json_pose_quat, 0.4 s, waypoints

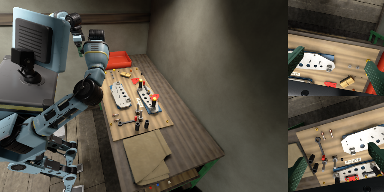R 425 71 392, 1 0 -100, 0 100 0, 110. L 310 360 391, 1 0 -100, 0 100 0, 110. Base. Camera 384 -719 903, 29 69 -67, 95 -31 9
{"right": {"position": [0.425, 0.071, 0.392], "rotation": [0.007, 0.000, 1.000, -0.001], "gripper": 0.110}, "left": {"position": [0.310, 0.360, 0.391], "rotation": [0.007, 0.000, 1.000, -0.002], "gripper": 0.110}, "base": [0.000, 0.000, 0.000]}

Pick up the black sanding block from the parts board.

{"right": {"position": [0.426, 0.071, 0.394], "rotation": [0.001, 0.000, 1.000, 0.001]}, "left": {"position": [0.312, 0.360, 0.394], "rotation": [0.002, 0.000, 1.000, -0.001]}}
